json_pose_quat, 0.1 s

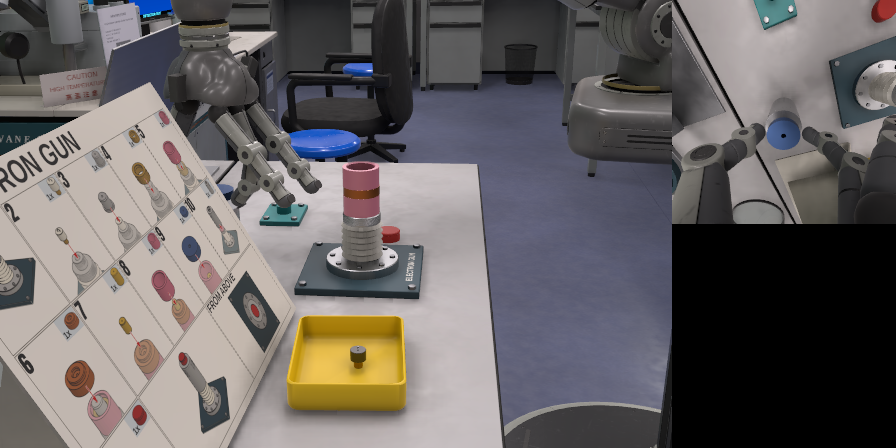R 575 512 109, 0 0 -100, -98 21 0, 50, tips 0 -38 176, 30 124 157, 0 35 178, -30 125 157. Camera 109 1430 427, 30 -89 -34, -95 -31 -2
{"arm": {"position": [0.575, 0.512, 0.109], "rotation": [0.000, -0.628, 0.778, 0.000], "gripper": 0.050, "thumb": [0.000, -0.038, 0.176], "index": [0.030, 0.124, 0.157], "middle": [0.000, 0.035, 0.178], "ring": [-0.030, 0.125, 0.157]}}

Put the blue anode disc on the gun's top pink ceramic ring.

{"arm": {"gripper": 0.042, "thumb": [0.000, -0.033, 0.176], "middle": [0.000, 0.030, 0.178]}}
